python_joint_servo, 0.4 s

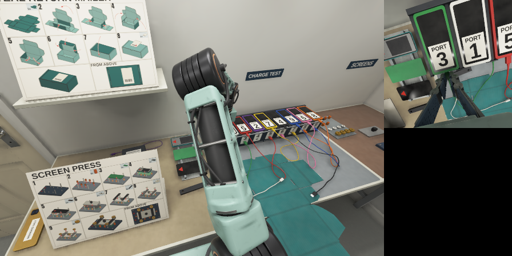R joints -9 44 -42 92 33 58 -43, 529 -177 124, -2 1 -100, 0 -100 -1, 11. Torso joints 374. Base. Camera -1 115 699, 74 -19 -65, -25 -97 0
arm.servo_j([-0.164, 0.775, -0.737, 1.604, 0.579, 1.021, -0.754])
arm.gripper.move(0.011)
torso.move(0.374)
base.move(0.000, 0.000, 0.000)

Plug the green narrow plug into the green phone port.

arm.servo_j([-0.183, 0.760, -0.759, 1.634, 0.598, 0.999, -0.774])
arm.gripper.move(0.021)
torso.move(0.373)
